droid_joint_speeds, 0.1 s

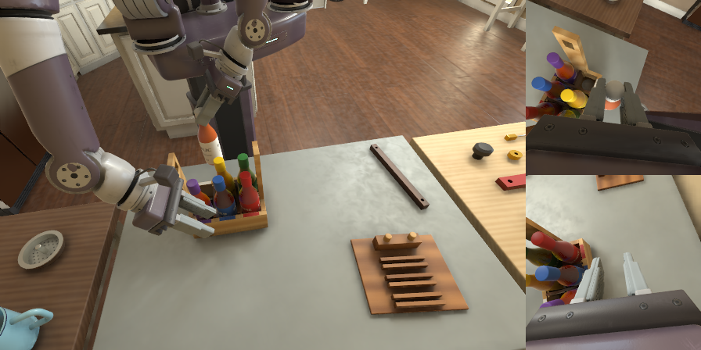R joints 33 40 38 80 63 46 31, 465 -279 192, 31 56 -77, 88 -47 0, 32. L joints -48 19 42 107 114 35 17, 231 -180 256, -12 -65 -75, -98 18 1, 25. Torso joints 880. Base. Camera 755 -290 614, -59 29 -75, 51 86 -7

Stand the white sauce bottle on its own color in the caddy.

[0.00, -0.01, 0.01, 0.01, 0.00, 0.00, -0.01, 0.66, -0.01, 0.65, -0.64, -0.55, -0.76, -0.16, 0.91, 1.00, 0.000, 0.000, 0.000, 0.00]
